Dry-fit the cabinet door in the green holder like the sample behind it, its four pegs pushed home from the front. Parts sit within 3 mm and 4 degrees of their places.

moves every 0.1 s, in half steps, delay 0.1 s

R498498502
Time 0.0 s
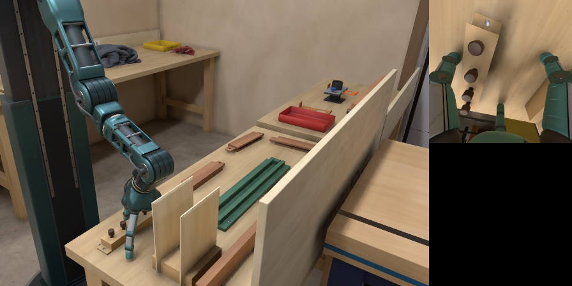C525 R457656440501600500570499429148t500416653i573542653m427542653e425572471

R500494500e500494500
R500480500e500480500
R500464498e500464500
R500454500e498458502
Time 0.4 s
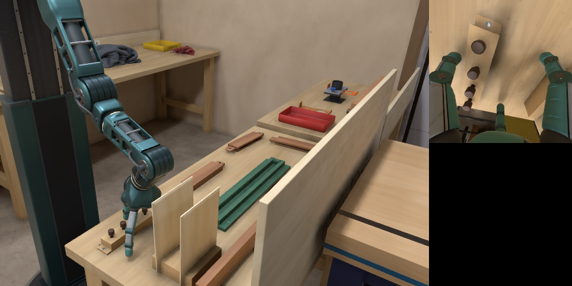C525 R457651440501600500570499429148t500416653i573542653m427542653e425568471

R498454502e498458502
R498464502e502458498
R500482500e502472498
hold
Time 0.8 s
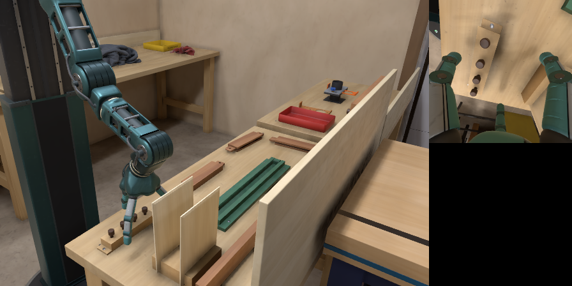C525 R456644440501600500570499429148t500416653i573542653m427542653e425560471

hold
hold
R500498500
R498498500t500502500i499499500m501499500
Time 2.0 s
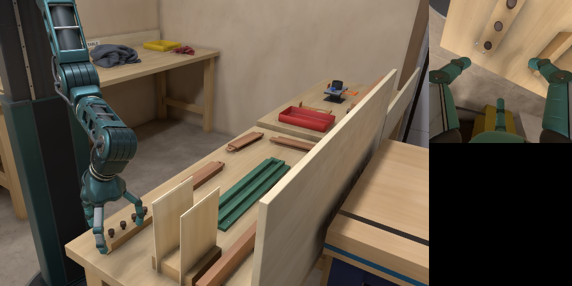C525 R438634415508600495587490452110t500434653i553531653m447531653e416561465

R427454421487482509500t500508500i490494500m509495500
R425452422489482509500t500508500i490494500m510494500
R423452422491482507500t500508500i490494500m510494500
R423452424492482505500t500508500i490494500m510494500
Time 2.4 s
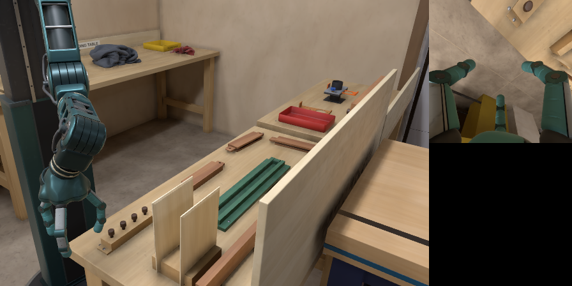C525 R423625399504599488593492465087t500443653i542524653m457525653e411560460

R423450426492482501500t500508500i490494500m510494500
R421450430494480500500t500508500i495497500m505497500
R419448432494478498500t500511500i495497500m505497500
R417448434492476495500t500512500
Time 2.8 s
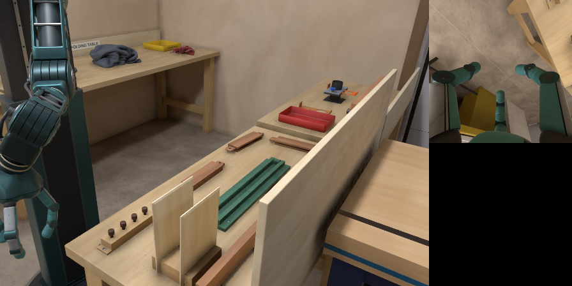C525 R406614384506599485597491479067t500453653i534520653m466520653e405557453

R414446438488474495500t500502499i496498499m504498499
R414446444488474495500t500510497i485491495m516491495
R416446448486472497500t500504500i499500500m501500500
R421446452484474499500t500510498i491495497m509495497
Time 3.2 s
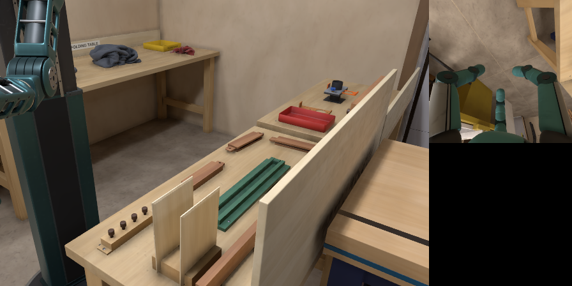C525 R388603371514597479599486499045t500464651i524514650m476514650e396554449

R436456465484478501500t500500501i507504502m493504502
R458466477488484503500
R479482488
R494494496496498502500
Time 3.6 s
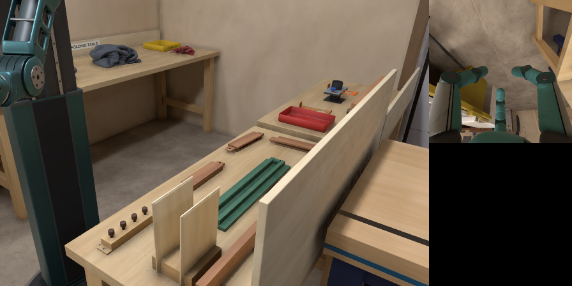C525 R378596365515595473598487512053t500464652i530517652m470517652e390554448

R500500500498500500500
hold
hold
B500500503
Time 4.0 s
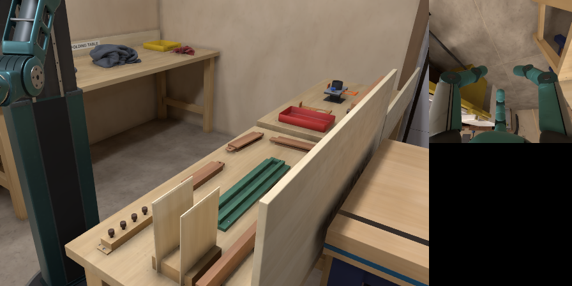C525 R378596365516595472598487512055t500464652i531518652m469518652e390554448

B500500509
B501500517
B502500525
B502500533
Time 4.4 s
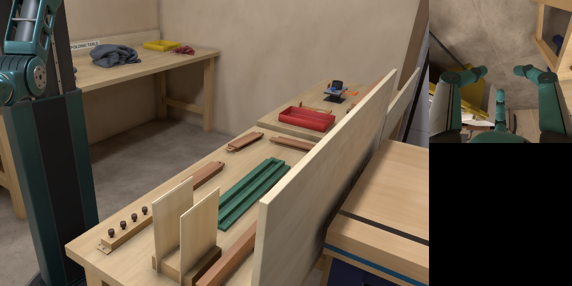C525 R385596365517595473598487516055t500464652i531518652m469518652e393554448

R504500500 B502500541
B503500548
B503500554
R502500500 B503500559
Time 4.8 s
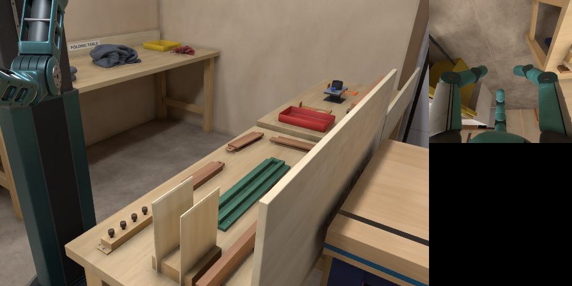C525 R406596367520595475595487529055t500464652i531518652m469518652e403554450

B503500564
B504500570
B505500575
B505500579
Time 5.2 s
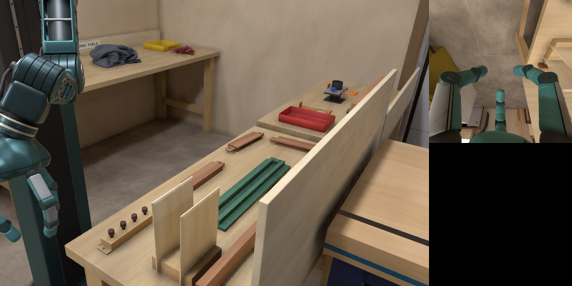C525 R436596374525595480587487547055t500464652i531518652m469518652e417554455

B505500582
B504500584
B505500586
R500498502 B505500588
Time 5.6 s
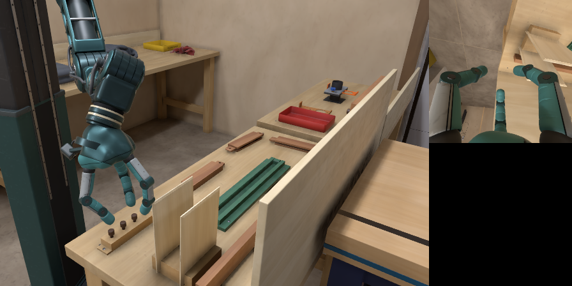C525 R470596390529595486573488567055t500464652i531518652m469518652e432554465

B505500588
B505500588
B505500587
B505500585
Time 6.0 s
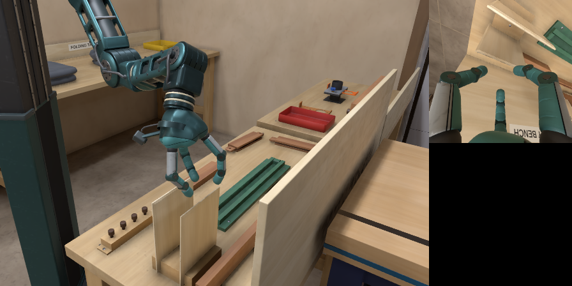C525 R501596416531595494554488583055t500464652i531518652m469518652e445554478

B505500582
B505500580
B504500576
B504500571
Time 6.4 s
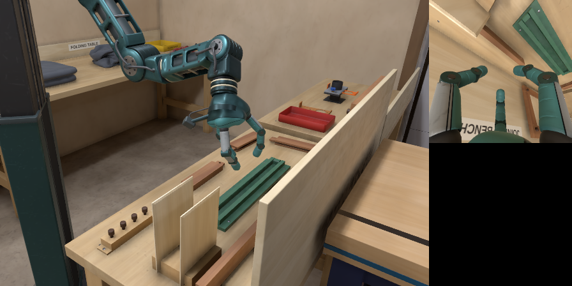C525 R522596446532595501533488593055t500464652i531518652m469518652e454554493

B504500565
R498500498 B504500561
B503500554
B503500547
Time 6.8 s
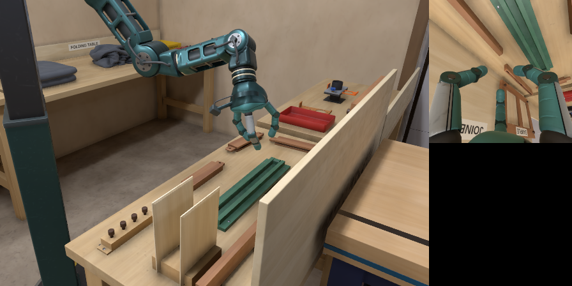C525 R533596471531595507516488598055t500464652i531518652m469518652e457554506

B502500540
B502500534
R500500498 B502500526
B502500517
